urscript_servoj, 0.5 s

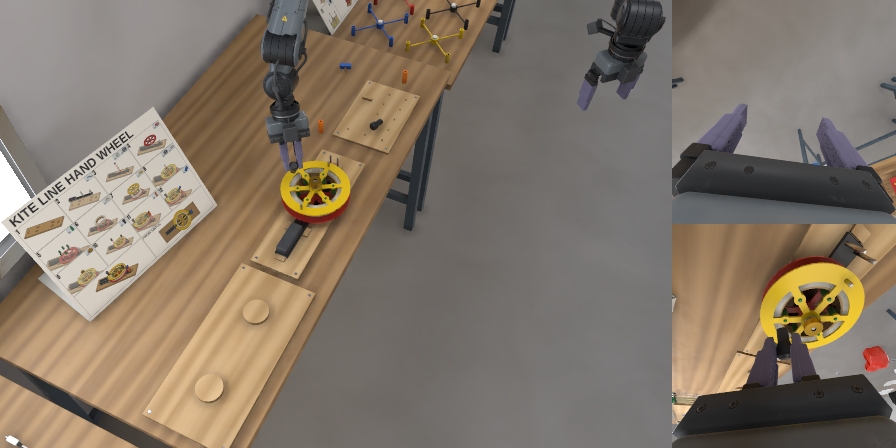R joints -15 64 -28 55 -21 10 66, 261 -695 944, 36 -4 -93, 9 100 -1, 21. L joints 16 -10 -30 84 0 -103 32, 463 -18 1118, 0 0 -100, 0 100 0, 94. Torso joints 744. Base. Camera 1260 -938 2097, -55 20 -81, 34 94 0
servoj([-0.2577, 1.1254, -0.4856, 0.9595, -0.3734, 0.1753, 1.1440]) # right
rq_move(197) # right
servoj([0.2826, -0.1741, -0.5317, 1.4670, -0.0049, -1.7977, 0.5613]) # left
rq_move(0) # left
set_torso([0.744])
set_base([0.000, 0.000, 0.0000])

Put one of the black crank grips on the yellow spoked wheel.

servoj([-0.3384, 0.9277, -0.2715, 1.0493, 0.0316, -0.0635, 1.2907]) # right
rq_move(255) # right
servoj([0.2832, -0.1738, -0.5327, 1.4668, -0.0047, -1.7976, 0.5622]) # left
set_base([0.000, 0.000, 0.0002])
